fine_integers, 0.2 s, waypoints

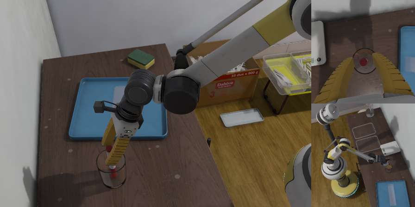R 640 305 950, 28 30 -91, 73 -69 0, 51. Camera 228 708 1725, 37 -60 -71, -85 -52 -1
63990,30536,94992,-26798,-11511,-5758,5094

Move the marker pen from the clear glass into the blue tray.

64057,30611,94792,-26803,-11517,-5754,5040
